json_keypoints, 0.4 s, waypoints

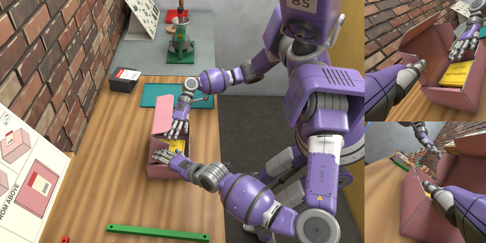R 458 -98 797, 13 39 -91, 28 87 41, 29, tips 57 103 75, 26 141 100, 5 153 102, -17 145 98. L 449 182 890, 25 -21 -95, -71 63 -32, 29, tips 55 -104 74, 24 -143 98, 4 -153 102, -18 -145 97. Base. Camera 395 828 1752, 4 -73 -69, -100 -4 -1
{"right": {"points": [442.8, -145.2, 906.5, 451.0, -119.7, 787.0, 464.9, -77.0, 807.1], "thumb": [57.4, 103.1, 74.7], "index": [26.3, 141.1, 100.1], "middle": [4.7, 153.4, 102.1], "ring": [-17.3, 144.6, 97.8]}, "left": {"points": [419.2, 206.9, 1003.0, 431.9, 197.4, 881.6, 466.6, 166.9, 897.4], "thumb": [55.1, -104.1, 74.5], "index": [24.3, -142.8, 97.7], "middle": [3.9, -153.0, 102.0], "ring": [-17.7, -144.6, 97.4]}, "base": [0.0, 0.0, 0.000]}

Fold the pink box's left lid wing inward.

{"right": {"points": [440.5, -150.8, 914.6, 447.1, -129.0, 794.3, 461.1, -86.4, 812.6], "thumb": [55.3, 103.9, 75.3], "index": [26.6, 143.9, 95.9], "middle": [4.4, 152.5, 102.9], "ring": [-17.8, 143.7, 98.4]}, "left": {"points": [415.4, 194.5, 1003.0, 428.6, 185.9, 881.4, 464.8, 156.0, 897.6], "thumb": [54.7, -104.0, 73.9], "index": [30.4, -144.3, 96.3], "ring": [-18.1, -144.4, 97.0]}}
